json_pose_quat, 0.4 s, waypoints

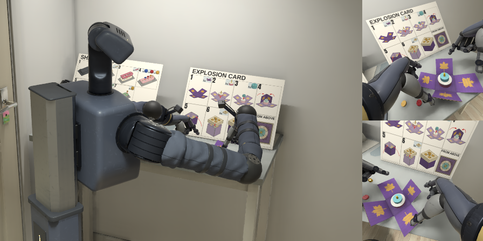R 623 -6 71, -20 35 -91, 91 41 -5, 72, tips 15 -12 123, 15 106 124, 6 44 74, -10 40 66, -21 39 60. L 549 125 71, 34 -33 -88, -91 -34 -22, 69, tips 15 12 123, 15 -101 125, 6 -43 74, -10 -40 66, -21 -39 60. Base. Camera -809 -1343 921, 62 70 -36, 76 -65 4
{"right": {"position": [0.623, -0.006, 0.071], "rotation": [0.186, -0.535, -0.819, -0.093], "gripper": 0.072, "thumb": [0.015, -0.012, 0.123], "index": [0.015, 0.106, 0.124], "middle": [0.006, 0.044, 0.074], "ring": [-0.010, 0.040, 0.066], "little": [-0.021, 0.039, 0.060]}, "left": {"position": [0.549, 0.125, 0.071], "rotation": [0.034, 0.784, -0.572, 0.240], "gripper": 0.069, "thumb": [0.015, 0.012, 0.123], "index": [0.015, -0.101, 0.125], "middle": [0.006, -0.043, 0.074], "ring": [-0.010, -0.040, 0.066], "little": [-0.021, -0.039, 0.060]}, "base": [0.000, 0.000, 0.000]}

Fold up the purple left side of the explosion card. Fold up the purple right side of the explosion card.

{"right": {"position": [0.625, -0.034, 0.066], "rotation": [0.128, -0.577, -0.786, -0.182], "index": [0.015, 0.105, 0.124], "middle": [0.007, 0.044, 0.075], "ring": [-0.010, 0.041, 0.067]}, "left": {"position": [0.589, 0.157, 0.071], "rotation": [0.051, 0.710, -0.657, 0.249], "index": [0.015, -0.105, 0.124]}, "base": [0.000, 0.000, 0.001]}
